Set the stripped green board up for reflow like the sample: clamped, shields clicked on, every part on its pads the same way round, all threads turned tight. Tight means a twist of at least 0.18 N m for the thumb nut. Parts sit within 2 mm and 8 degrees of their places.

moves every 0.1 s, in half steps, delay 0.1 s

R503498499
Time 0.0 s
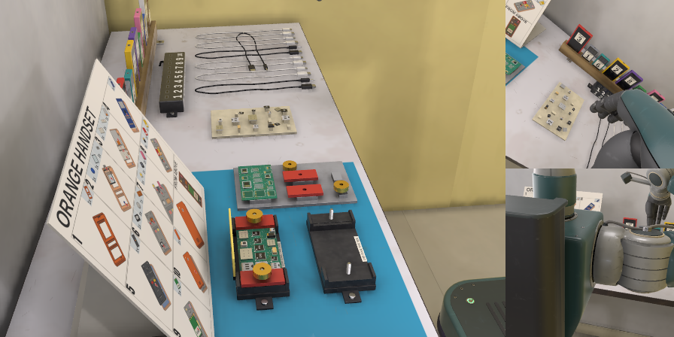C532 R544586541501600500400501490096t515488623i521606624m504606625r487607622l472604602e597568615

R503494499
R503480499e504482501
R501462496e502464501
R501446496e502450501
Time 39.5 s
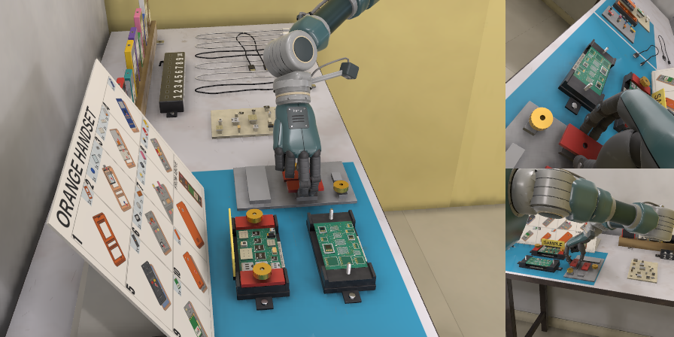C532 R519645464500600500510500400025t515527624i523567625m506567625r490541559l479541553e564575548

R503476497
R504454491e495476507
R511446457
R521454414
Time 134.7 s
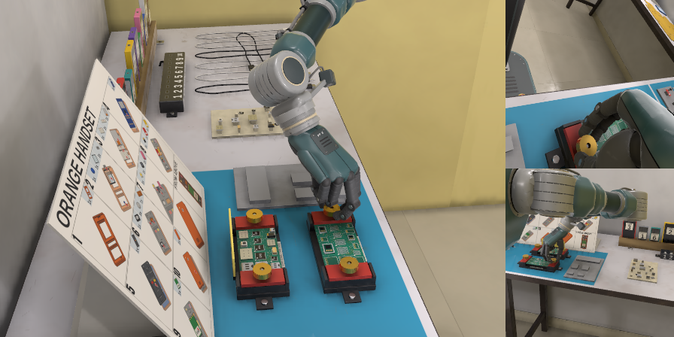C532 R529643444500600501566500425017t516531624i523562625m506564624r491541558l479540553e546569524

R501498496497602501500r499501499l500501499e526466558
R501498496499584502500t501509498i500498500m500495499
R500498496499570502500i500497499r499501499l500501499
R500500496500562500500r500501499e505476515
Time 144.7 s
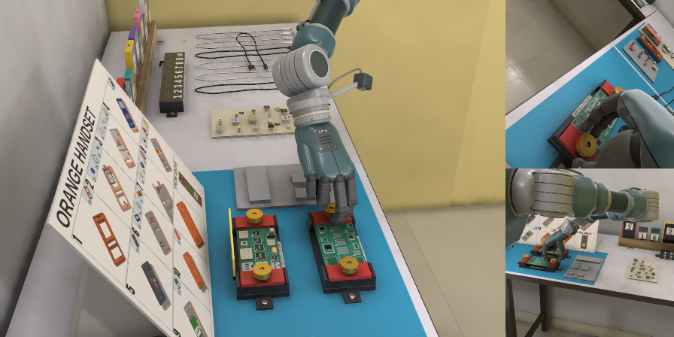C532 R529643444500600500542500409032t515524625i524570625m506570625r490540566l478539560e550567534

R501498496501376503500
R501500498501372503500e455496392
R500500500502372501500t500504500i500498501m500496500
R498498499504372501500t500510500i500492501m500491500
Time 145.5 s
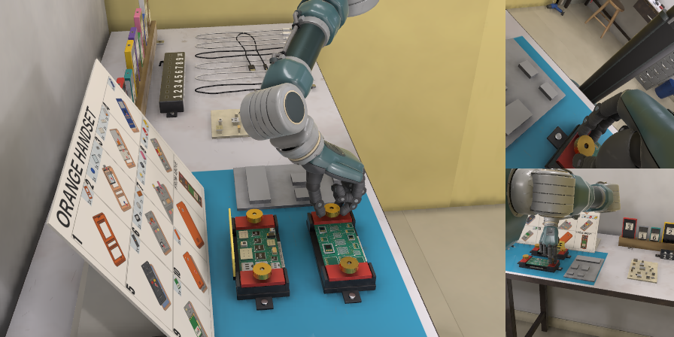C532 R528643443500600500594500534020t516529625i524563625m506564626r490540566l478539560e538567500

R502500501500512500500t499506498i500500499m500498499
R503500499500556500500t500507498i500499500m500497499r500500497l501501497
R504500500500600500500t500508498i500499500r500500497e516512569
R504500501500622500500t501510497i499498499m500496498l500500498
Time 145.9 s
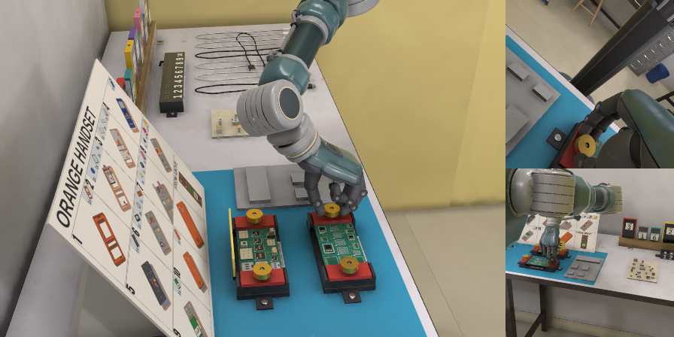C532 R528643443500600500599500512020t515530624i524564625m507565625r490540562l479540556e539568502

R504498500500626500500t502512497i499497499m499495498r500500497l500500498
R503498499500628500500l500500498e541504607
R503498497500626500500t503513496i500495499m500494498r500501497l500501498
R503498497498618499500t503512497m500493498l500501498e543486588
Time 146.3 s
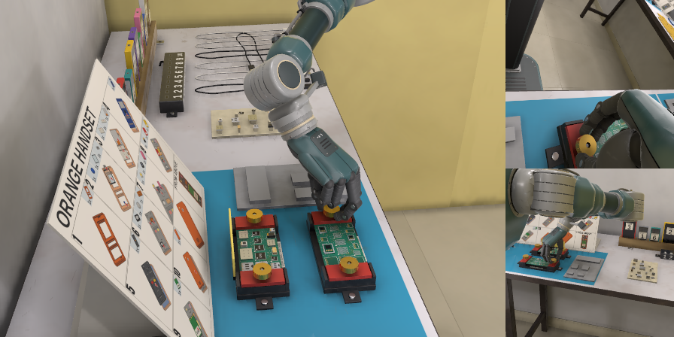C532 R528643444500600501573501432018t514531624i523564625m506565625r491540559l479540553e545570522

R504498495497608501500e536476572
R504498495497594501500i499495499r499501499l500501499e521462549
R504498495497578501500
R501498496497566501500
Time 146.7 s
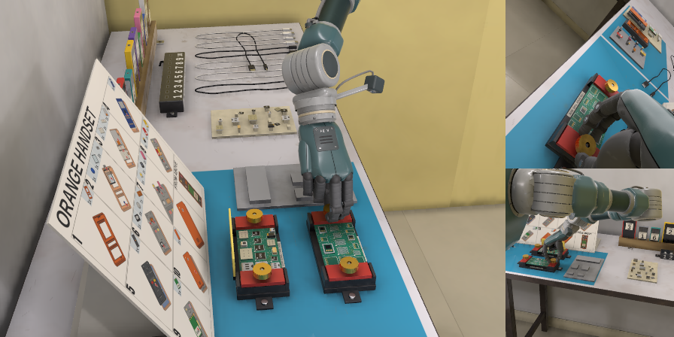C532 R529643443500600501512501401018t514531624i524563625m506564625r490541557l478541552e551565536

R501498496500560500500t503513496r500501499l500500499e506484513
R504498495500562500500t502511497i499496499m500496499
R504500495500566500500t502509498i499497499r500501499
R502500494498570499500t502511497i499496499
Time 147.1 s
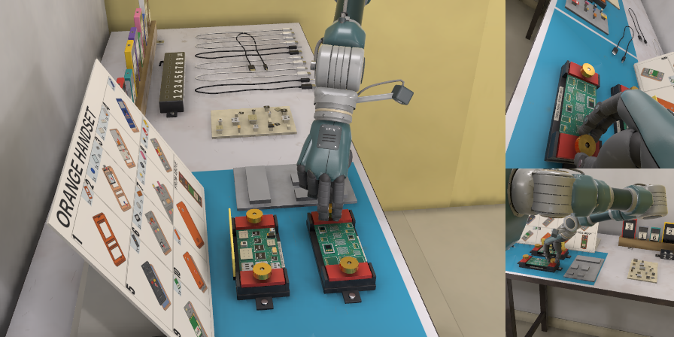C532 R529643443500600501469501405018t515530624i524563625m506564625r490542556l478542551e553562539

R501500496500574500500t503513496m500495498
R501500496500590500500t503514496i499495499
R500500496500608500500e508578464
R500500496499622502500t502513496i499495498
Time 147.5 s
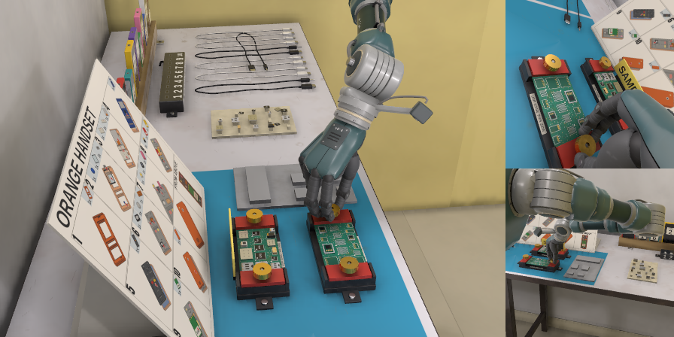C532 R529643443501600500423501436018t515531624i524563625m506564625r490543556l478542551e558575540

R498500495499626502500
R499498497500628500500e488578396
R498498499501626498500
R500498500503590499500
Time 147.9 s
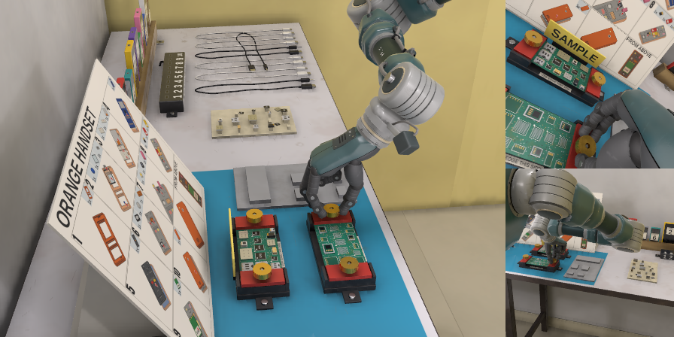C532 R528643443500600499401500516018t514530624i523562624m506563625r490543556l478542551e557591525

R501498498504542501500
R502498501502510501500
hold
Rt504514496
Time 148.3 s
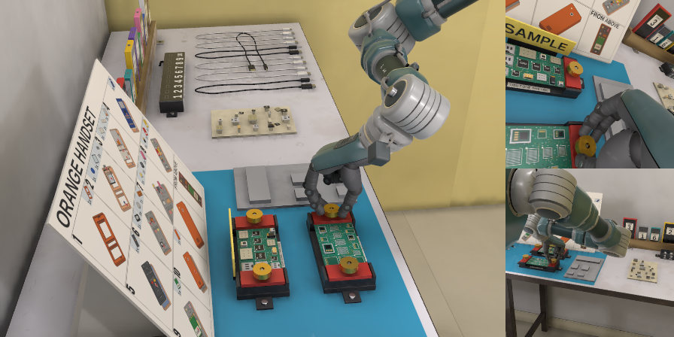C532 R528643443500600499410500544018t514530624i523562624m506563625r490543556l478542551e557598515

R501498498t502509498i499497499m500497499
R501498498503498499500t500501500i500499500m500499500
Rt499499500i500501500m500501500
R501498498500496500500t500499500i500502500m500502500
R501500498500478500500t500499500i500502500m500503500
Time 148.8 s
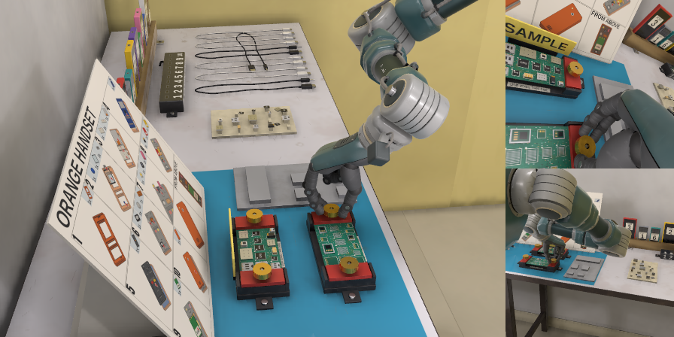C532 R528643443500600500410500543020t514528624i524563624m506564625r490543556l478542551e557598515

R503500499502436501500t500498500i500503500m500503500e496460559
R503500499502396501500t500496500i500503500m500503500
R504500500500376500500t500497499i500502500e509422607
R504500500500374500500t500498499
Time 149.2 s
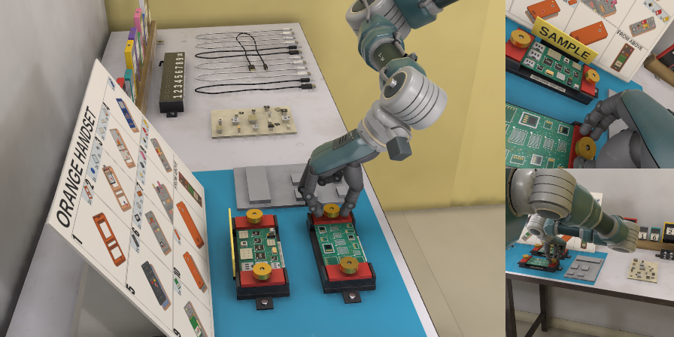C532 R528643442500600500400500506027t514525625i523566624m506567625r490543556l478542551e556591524

R506498500500376500500m500501500r500499502l500499501e509414579
R505498498500382500500t501499500i500502500m500501500r500499504l500499503
R504498500498400499500i500502501m500501500l501498506
R503498499498418499500t501500501i500502501m500501500r500499506l500500504
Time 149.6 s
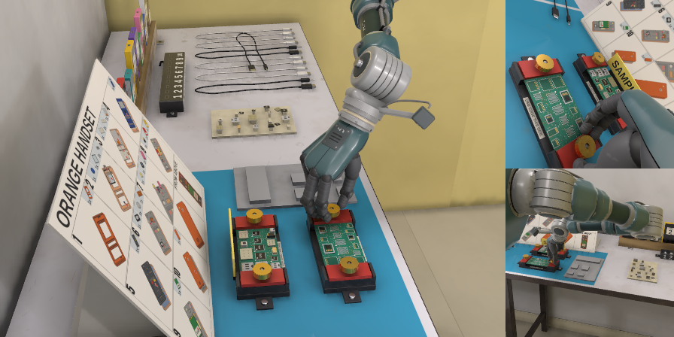C532 R529643443500600501429501429030t514524624i523567624m506569625r490542557l478541552e557575540

R504498500498428499500i500502501l500500502e467418487
R503498499498434499500r500500503l500500502
R500498500500440500500r500500502
R500500500500442500500r500500502e487490484
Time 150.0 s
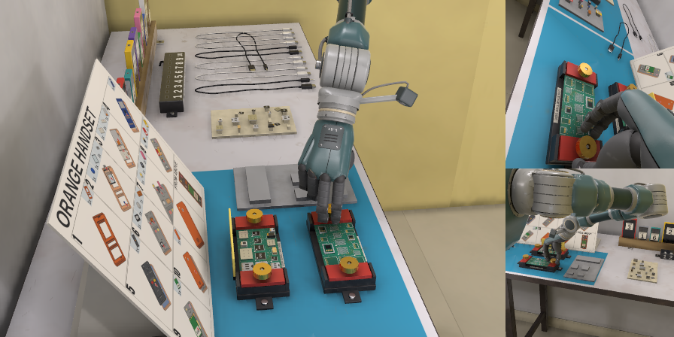C532 R529643443500600500475500403032t515523625i523570626m506570625r490541563l478540556e552560539

R501498498500442500500l501500502e501536492
R504500500500436500500r500500502e509568493
R504498501500418500500r500499501e501574475
R504500501500400500500l500499501
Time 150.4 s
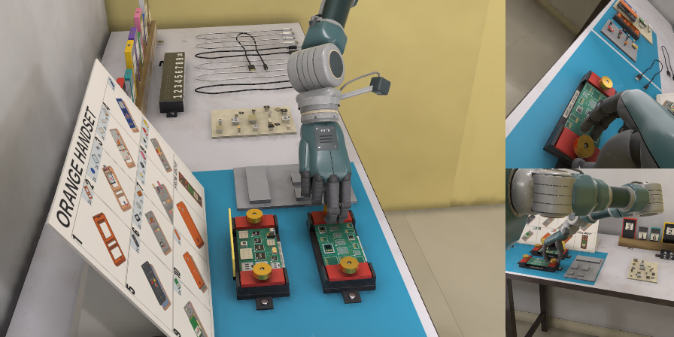C532 R529643443500600500515500401032t515524625i523570626m506570625r490541565l479540559e551563536

R501498498500386500500
R501500498501376503500
R501500498501372503500e453498391
R501498498502372501500t500503500i500497500m500498500
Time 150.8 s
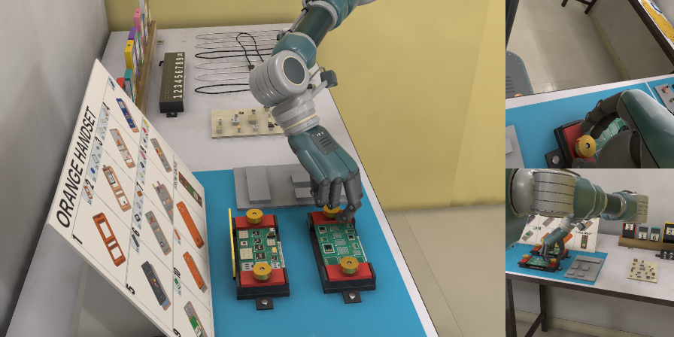C532 R529643444500600500579500438032t515524625i523570626m506570625r490540566l478539560e546571523

R500498500502374501500t500509500i500491500m500493501
R500500500503378503500t500509500i500491500m501491501e475482406
R500500500503418503500t500505499i500498499m500499499
R501498498504464501500t500509497i500499498m500500498r500500498l501501498
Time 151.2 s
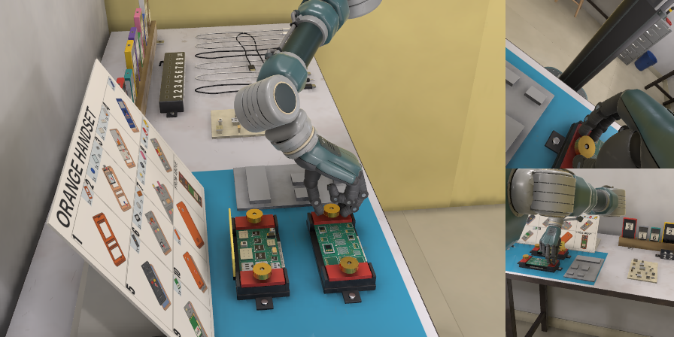C532 R528643444501600499598500520021t515528625i524563626m506564626r490540566l478539560e539569503

Rt501513495i499496497m500498497r500500497
R500500500502506501500t501512496r500500497l501501497
R502500501501546503500t501513496i499495499m500494498r500500497
R504500500499592502500r500500497l500500498
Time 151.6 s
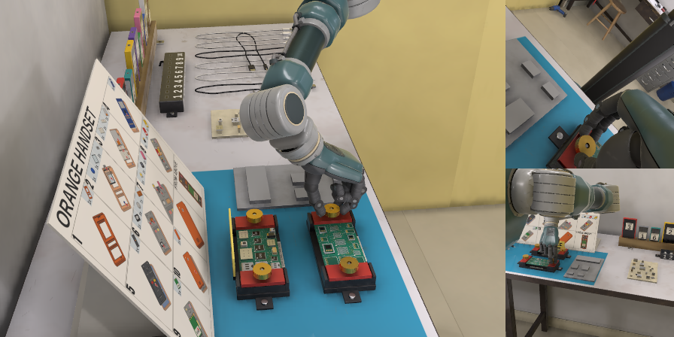C532 R528643444501600500594499534019t515530624i523563624m506565624r490540563l479540557e538568500

R504498500500620500500t501512497r500500497l500500498e526514592
R504498500498628499500r500500497l500500498
R503498497500628500500r500500497l500501498e540502606
R503500497500628500500
